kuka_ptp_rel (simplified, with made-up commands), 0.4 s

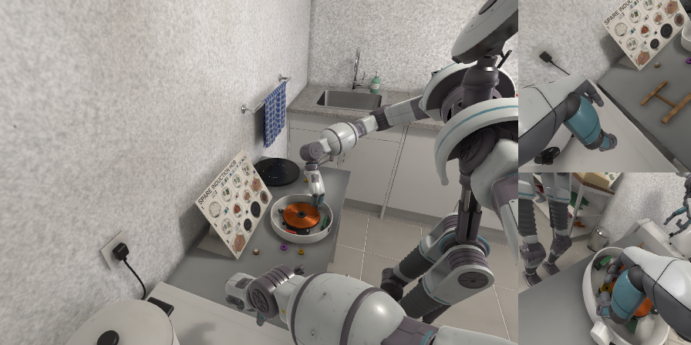R joints 48 52 -64 110 89 -67 -66, 455 -142 827, 0 -1 -100, -35 94 -1, 8, tips 24 36 133, 27 76 135, 9 53 85. L joints 28 93 -44 115 72 -27 14, 521 500 956, 1 0 -100, -95 31 -1, 50, tips 21 -10 153, 21 -106 155, 8 -54 93. Torso joints 550. Base. Camera 301 879 1702, 33 -76 -56, -93 -37 -4

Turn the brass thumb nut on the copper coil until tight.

R: PTP_REL {A1 -8.60, A2 5.02, A3 4.22, A4 8.75, A5 -23.11, A6 15.72, A7 42.15}
R: GRIP(0.0)
R: SET_thumb({thumb_x 0.3, thumb_y 2.1, thumb_z -0.4})
R: SET_index({index_x 0.3, index_y -0.2, index_z -1.2})
R: SET_middle({middle_x 0.0, middle_y 0.1, middle_z -4.1})
L: PTP_REL {A1 0.01, A2 0.09, A3 -0.02, A4 0.16, A5 -0.22, A6 0.02, A7 0.26}
L: GRIP(49.4)
